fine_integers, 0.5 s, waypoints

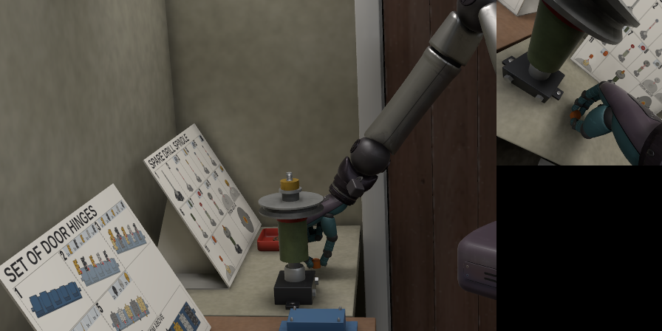R 545 83 33, 0 0 -100, 73 68 0, 10, tips 15 34 124, 24 60 126, 6 59 125, -10 40 63, -21 40 56. Base. Camera -562 1080 559, 78 -59 -21, -61 -79 -7
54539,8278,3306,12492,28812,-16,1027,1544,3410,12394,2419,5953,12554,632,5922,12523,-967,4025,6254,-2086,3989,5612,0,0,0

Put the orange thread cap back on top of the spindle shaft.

54284,8828,16493,12344,28849,-36,0,1732,5251,11718,2174,4850,12151,612,4919,12121,-960,4118,5729,-2100,4043,5315,-7,8,0
